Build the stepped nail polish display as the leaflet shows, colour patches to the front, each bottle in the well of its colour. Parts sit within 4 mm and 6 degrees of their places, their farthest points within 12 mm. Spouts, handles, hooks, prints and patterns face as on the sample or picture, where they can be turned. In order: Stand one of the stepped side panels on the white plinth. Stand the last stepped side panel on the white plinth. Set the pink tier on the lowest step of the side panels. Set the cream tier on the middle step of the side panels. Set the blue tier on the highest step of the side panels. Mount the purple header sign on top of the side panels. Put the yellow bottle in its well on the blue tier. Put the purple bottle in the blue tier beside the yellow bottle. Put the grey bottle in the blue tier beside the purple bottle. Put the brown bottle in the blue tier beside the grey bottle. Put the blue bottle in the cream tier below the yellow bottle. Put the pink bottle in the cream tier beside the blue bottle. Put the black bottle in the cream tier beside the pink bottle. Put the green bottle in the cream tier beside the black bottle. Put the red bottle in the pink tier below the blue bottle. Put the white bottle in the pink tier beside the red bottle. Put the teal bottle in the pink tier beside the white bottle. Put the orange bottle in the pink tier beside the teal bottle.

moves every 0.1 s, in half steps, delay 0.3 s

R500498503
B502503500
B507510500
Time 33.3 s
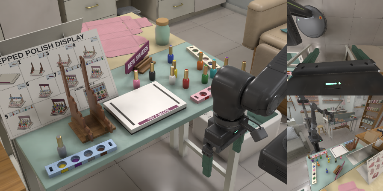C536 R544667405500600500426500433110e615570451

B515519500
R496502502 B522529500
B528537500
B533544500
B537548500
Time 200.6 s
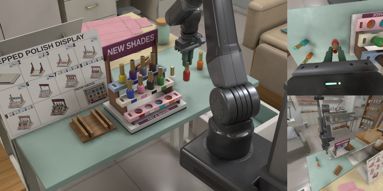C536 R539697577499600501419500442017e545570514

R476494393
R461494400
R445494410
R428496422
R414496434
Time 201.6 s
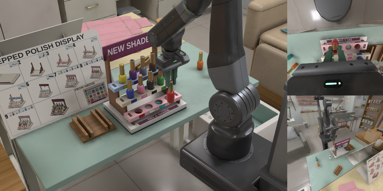C536 R518691530500600501419501442017e546559480

R421514485
R446518491
R471518498
R489510501
hold
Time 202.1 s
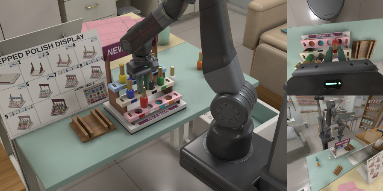C536 R490692523500600500419501442017e533562481

hold
hold
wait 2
R504500501
hold
hold
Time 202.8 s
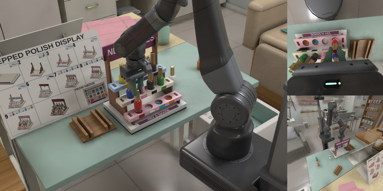C536 R486695523500600500419500442017e528564483

hold
R500506500
R500514500
R500518500
R500516500
R502514501
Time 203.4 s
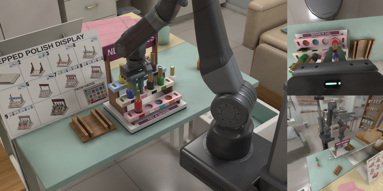C536 R486696523500600500419500442017e528564483

R503510500
hold
R501500498
hold
hold
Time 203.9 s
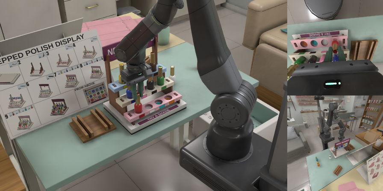C536 R486700523500600500419500442017e524566485

R501498498500500500516
hold
hold
R502498501
R502496501
R503480500
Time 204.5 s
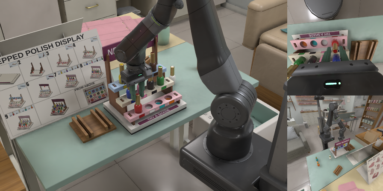C536 R486700523500600500419500442028e524566485

R506460499
R518440506502494501500
R536432515503488502500
R561444526503482502500
R582466535505476504500
